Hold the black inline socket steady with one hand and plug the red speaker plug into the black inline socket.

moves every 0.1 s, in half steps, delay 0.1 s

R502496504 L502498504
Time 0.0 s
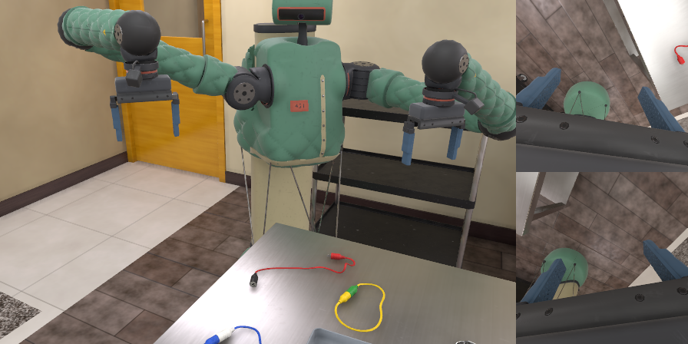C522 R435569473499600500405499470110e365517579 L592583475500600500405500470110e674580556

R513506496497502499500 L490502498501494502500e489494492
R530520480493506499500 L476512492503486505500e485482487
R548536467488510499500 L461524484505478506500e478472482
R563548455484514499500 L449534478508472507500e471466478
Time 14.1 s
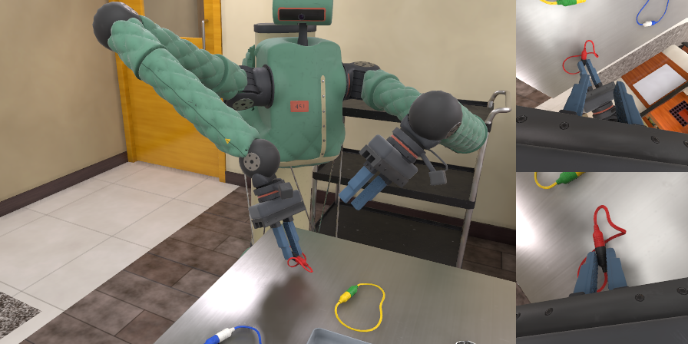C522 R515628443531588463421502439014e412510528 L539588431436576496434442452035e636582537

R501512502
R501506502
R500502504
hold
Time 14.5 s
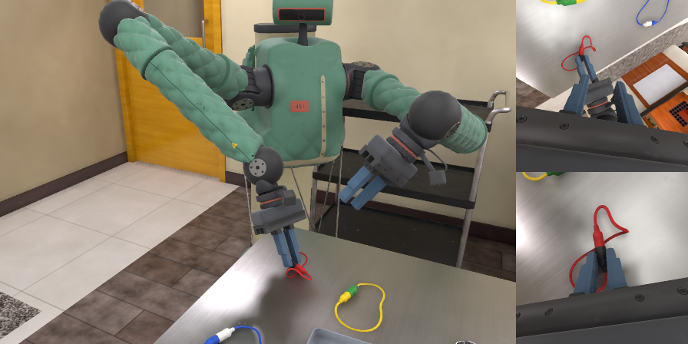C522 R515631442529588462421500439014e414511527 L538588431436576496434442452035e637582537

R502498504
hold
hold
R501498502498500501518
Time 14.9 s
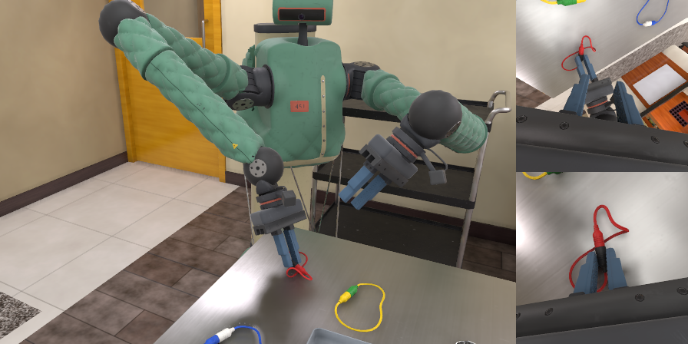C522 R515631442529588462421500439014e414511527 L539588431436576496434442452035e637582537

hold
R502496504
hold
R500494504
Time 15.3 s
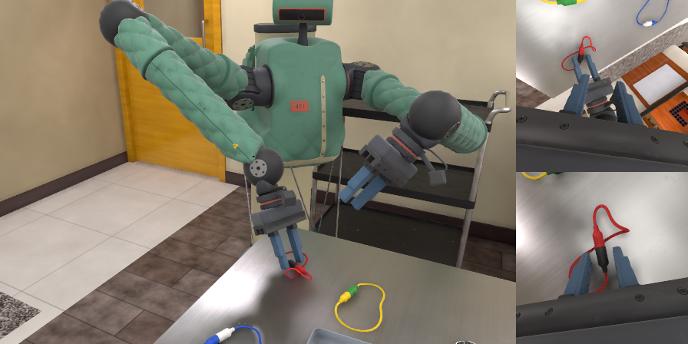C522 R515631442529588462421500439032e414510527 L538588431436576496434442452035e636582537

R499480507
R495462512
R491438518
R487418520
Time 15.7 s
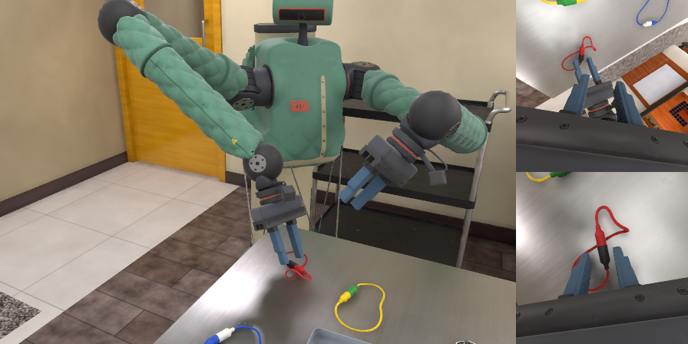C522 R514626444529588462421500439032e410508531 L538588431436576496434442452035e637582537

R489410519
R490412521
R491420518
R493434513
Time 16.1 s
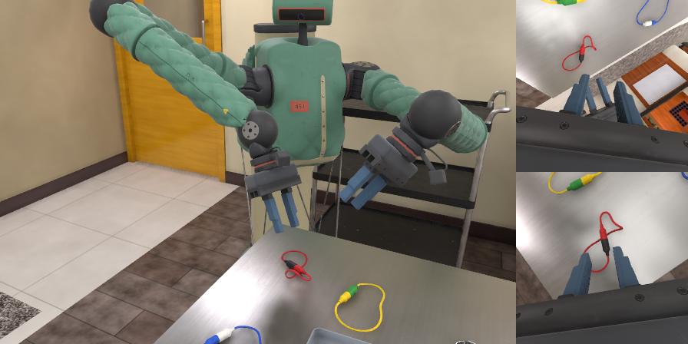C522 R511607448529588461421499439032e403503540 L538588431436576496434442452035e637582537

R496452511
R497468508
R498482505
R500492504 Le486492494
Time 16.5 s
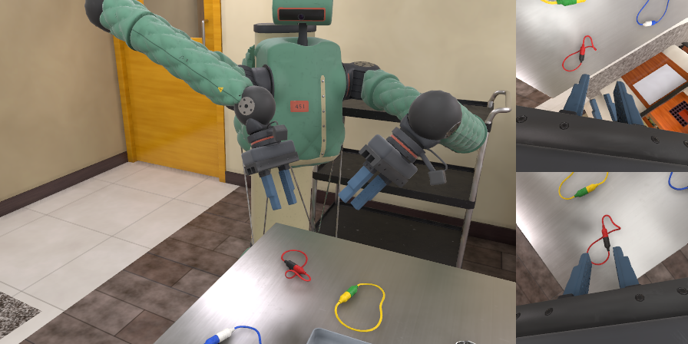C522 R510598449529588461420499439032e400501543 L538588431436576496434442452035e636582537

R502496504
hold
hold
hold
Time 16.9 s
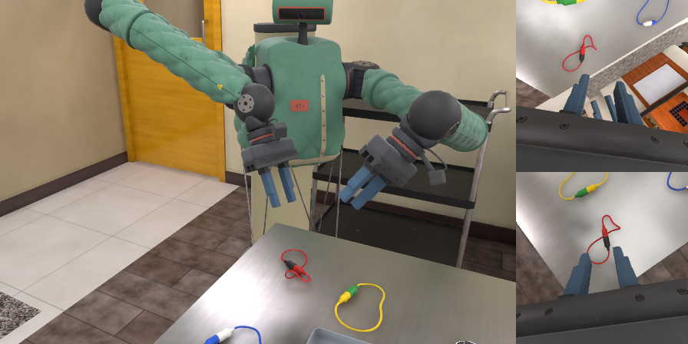C522 R510598449529588462420499439032e400501543 L538588431436576496434442452035e637581537

hold
hold
hold
hold
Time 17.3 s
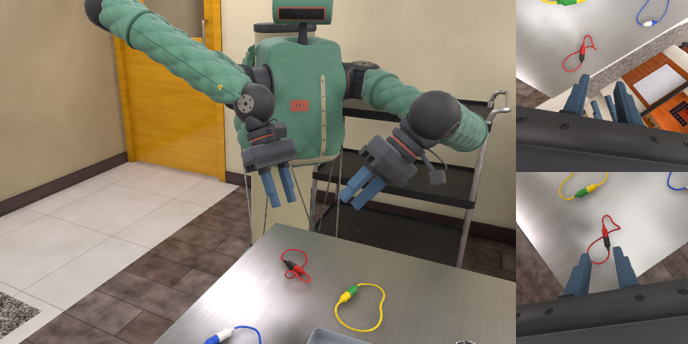C522 R510598449529588462420499439032e400501543 L538588431436576496434442452035e637581537

hold
hold
hold
hold
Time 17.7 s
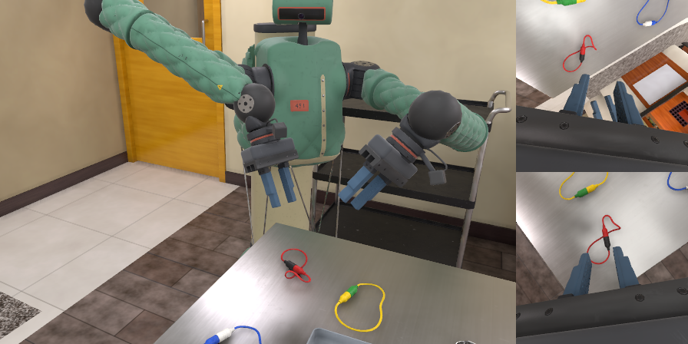C522 R510598449529588462420499439032e400501543 L538588431436576496434442452035e637581537

hold
hold
hold
hold
